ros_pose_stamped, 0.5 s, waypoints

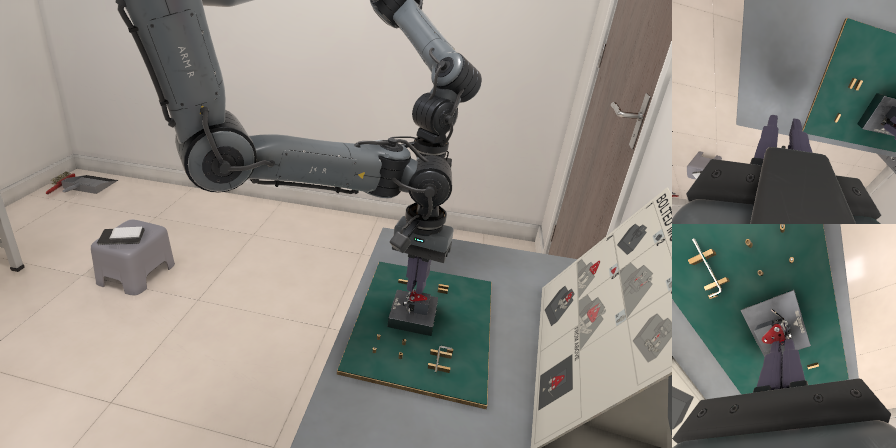R 371 -9 71, 0 0 -100, -98 21 0, 6. L 362 202 122, 0 0 -100, 0 -100 0, 20. Base. Camera 380 -804 629, -18 85 -49, 97 22 3
right_pose: {position: {x: 0.3713, y: -0.0090, z: 0.0711}, orientation: {x: 0.627, y: -0.779, z: -0.001, w: 0.000}}
right_gripper: {position: 0.0062}
left_pose: {position: {x: 0.3616, y: 0.2019, z: 0.1220}, orientation: {x: -1.000, y: 0.000, z: -0.001, w: 0.000}}
left_gripper: {position: 0.0197}
base: {forward: 0.0000, left: 0.0000, turn_left: 0.000}

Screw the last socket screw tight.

right_pose: {position: {x: 0.3722, y: -0.0092, z: 0.0711}, orientation: {x: 0.588, y: -0.809, z: -0.001, w: 0.000}}
right_gripper: {position: 0.0212}
left_pose: {position: {x: 0.3616, y: 0.2017, z: 0.1223}, orientation: {x: -1.000, y: 0.000, z: -0.001, w: 0.000}}
